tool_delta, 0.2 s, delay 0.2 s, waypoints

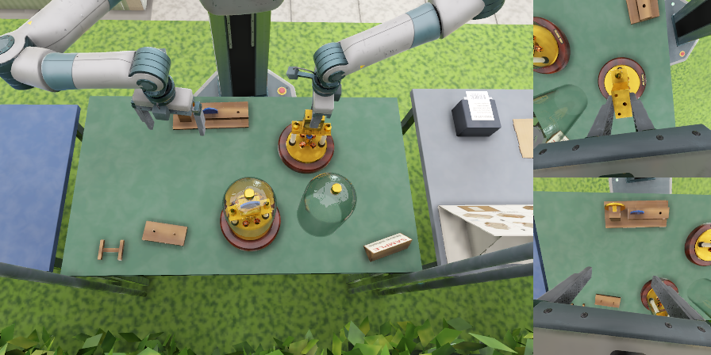R -213 921 469, 1 100 1, 99 -1 -12, 128. L 168 979 534, 0 100 0, 6 0 100, 32. Base. Camera 1189, 3 94 34, 100 -3 0

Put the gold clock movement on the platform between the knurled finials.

R500500500 L500500512500500501490 B499499500
